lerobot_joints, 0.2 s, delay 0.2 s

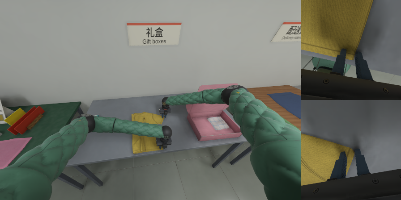R joints 81 32 -117 77 90 -55 43, 858 -209 14, 0 4 -100, 6 -100 -4, 20. L joints 63 15 -103 103 59 -80 99, 535 -136 14, -1 4 -100, 6 -100 -4, 22. Torso joints 849. Base. Camera 151 -10 820, 78 -6 -63, -8 -100 0
{"right_j1.pos": 80.6, "right_j2.pos": 31.5, "right_j3.pos": -117.3, "right_j4.pos": 76.6, "right_j5.pos": 90.4, "right_j6.pos": -55.1, "right_j7.pos": 43.0, "right_grip.pos": 18, "left_j1.pos": 63.0, "left_j2.pos": 14.5, "left_j3.pos": -103.5, "left_j4.pos": 103.4, "left_j5.pos": 59.3, "left_j6.pos": -80.3, "left_j7.pos": 98.8, "left_grip.pos": 20, "t1.pos": 848.8, "forward.pos": 0.0, "left.pos": 0.0, "turn_left.pos": 0.0}

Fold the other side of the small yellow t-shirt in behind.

{"right_j1.pos": 80.3, "right_j2.pos": 31.6, "right_j3.pos": -116.9, "right_j4.pos": 76.7, "right_j5.pos": 90.7, "right_j6.pos": -54.7, "right_j7.pos": 43.2, "right_grip.pos": 11, "left_j1.pos": 63.1, "left_j2.pos": 14.6, "left_j3.pos": -103.8, "left_j4.pos": 103.7, "left_j5.pos": 58.8, "left_j6.pos": -80.9, "left_j7.pos": 99.2, "left_grip.pos": 13, "t1.pos": 848.3, "forward.pos": 0.0, "left.pos": 0.0, "turn_left.pos": 0.0}
